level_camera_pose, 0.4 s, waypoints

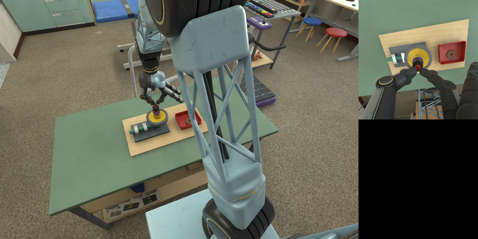R -118 608 627, -1 100 1, 99 0 16, 5, tips 0 -15 176, 30 123 158, 0 13 178, -30 124 157. Base. Head -20 50. Camera 1629, 0 77 64, 100 0 0
R470652407499600501599500516005t500500500i500500500m500500500r500500500 B500500500 E500500

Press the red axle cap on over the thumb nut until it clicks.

R470654407499600501599501516000t500508498m500490497r500499501 B500500501 E503500
